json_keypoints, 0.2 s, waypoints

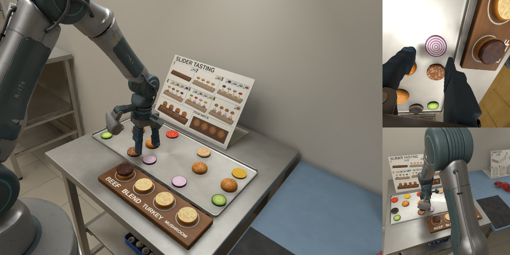R 456 -219 55, -9 7 -99, -74 66 12, 62. Base. Camera -321 -434 648, 85 4 -52, 8 -99 6
{"arm": {"points": [467.2, -227.7, 174.1, 486.6, -245.8, 50.1, 426.2, -191.6, 59.7]}, "base": [0.0, 0.0, 0.000]}

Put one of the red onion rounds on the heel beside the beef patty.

{"arm": {"points": [466.7, -227.6, 174.0, 486.6, -246.1, 50.2, 426.3, -191.7, 59.3]}, "base": [0.2, 0.1, 0.000]}
